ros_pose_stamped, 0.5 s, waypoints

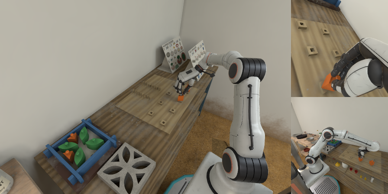R 527 -374 100, 5 5 -100, 66 75 7, 5, tips 21 52 176, 34 76 178, 9 80 178, -14 57 90, -30 56 81. Base. Camera 165 440 736, 52 -58 -63, -74 -67 1
pose: {position: {x: 0.5271, y: -0.3743, z: 0.0996}, orientation: {x: 0.355, y: 0.934, z: 0.031, w: 0.015}}
gripper: {position: 0.0050}
thumb: {thumb_x: 0.0212, thumb_y: 0.0515, thumb_z: 0.1765}
index: {index_x: 0.0344, index_y: 0.0761, index_z: 0.1780}
middle: {middle_x: 0.0088, middle_y: 0.0796, middle_z: 0.1781}
ring: {ring_x: -0.0136, ring_y: 0.0568, ring_z: 0.0903}
little: {little_x: -0.0296, little_y: 0.0556, little_z: 0.0811}
base: {forward: 0.0000, left: 0.0000, turn_left: 0.000}

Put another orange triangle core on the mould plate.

pose: {position: {x: 0.5310, y: -0.3594, z: 0.1690}, orientation: {x: 0.355, y: 0.934, z: 0.031, w: 0.015}}
gripper: {position: 0.0000}
thumb: {thumb_x: 0.0221, thumb_y: 0.0608, thumb_z: 0.1741}
index: {index_x: 0.0323, index_y: 0.0710, index_z: 0.1770}
middle: {middle_x: 0.0087, middle_y: 0.0752, middle_z: 0.1761}
ring: {ring_x: -0.0144, ring_y: 0.0577, ring_z: 0.0825}
little: {little_x: -0.0294, little_y: 0.0576, little_z: 0.0746}
